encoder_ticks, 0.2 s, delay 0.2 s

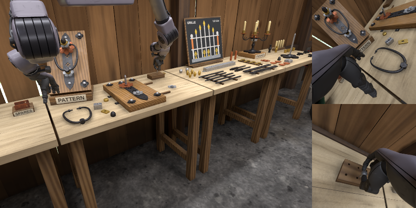R joints 7 31 61 34 -32 -2, 482 -559 890, 6 0 -100, 97 -24 6, 4, tips 13 32 108, 22 58 110, 5 44 64, -12 41 57, -27 38 53. L joints -55 1 137 22 -51 -37, 160 220 974, 0 0 -100, -88 48 0, 96, tips 15 12 123, 26 -105 124, 5 -106 125, -16 -106 122, -40 -102 103. Torso joints 663. Base. Camera -822 250 1323, 77 -47 -43, -53 -85 -3
2130,2397,2747,2436,1681,2027,4,13,32,108,22,58,110,5,44,64,-12,41,57,-27,38,53,1423,2057,3608,2298,1472,1626,96,15,12,123,26,-105,124,5,-106,125,-16,-106,122,-40,-102,103,663,0,0,2048

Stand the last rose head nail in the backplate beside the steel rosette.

1964,2441,2953,2550,1661,1927,0,17,46,102,21,43,101,5,45,63,-12,42,56,-27,39,52,1424,2056,3608,2298,1472,1625,96,15,12,123,26,-105,124,5,-106,125,-16,-106,122,-40,-102,103,663,0,0,2048
